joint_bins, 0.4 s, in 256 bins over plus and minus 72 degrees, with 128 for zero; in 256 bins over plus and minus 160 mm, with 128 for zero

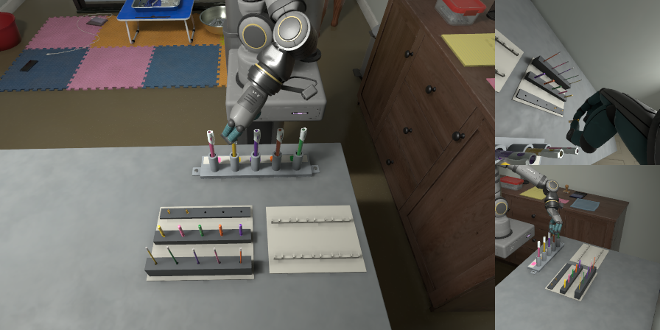R joints -70 -10 -57 126 -65 58 74, 426 -64 163, -11 -35 -93, 84 -54 10, 0, tips 14 31 90, 16 44 92, 6 36 60. Torso joints 527. Base. Camera 839 -30 602, -62 -1 -79, 0 100 -2

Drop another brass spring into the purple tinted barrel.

128 117 142 141 124 138 138 0 128 128 128 128 128 128 128 128 128 128 128 128 128
